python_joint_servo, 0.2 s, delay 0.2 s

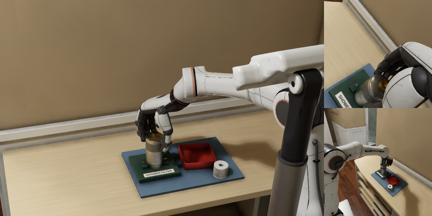R joints -20 10 103 5 37 -30, 622 262 120, -1 1 -100, 85 52 -1, 65, tips 22 23 176, 30 110 178, 5 110 178, -18 110 173, -39 114 155. Torso joints 426. Base. Camera -756 547 1095, 84 -19 -52, -20 -98 3
arm.servo_j([-0.354, 0.175, 1.798, 0.081, 0.643, -0.524])
arm.gripper.move(0.065)
arm.move_thumb(0.022, 0.023, 0.176)
arm.move_index(0.030, 0.110, 0.178)
arm.move_middle(0.005, 0.110, 0.178)
arm.move_ring(-0.018, 0.110, 0.173)
arm.move_little(-0.039, 0.114, 0.155)
torso.move(0.426)
base.move(0.000, 0.000, 0.000)

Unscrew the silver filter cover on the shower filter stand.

arm.servo_j([-0.458, 0.158, 1.819, -0.460, 0.646, 0.296])
arm.move_middle(0.006, 0.110, 0.178)
arm.move_ring(-0.018, 0.111, 0.173)
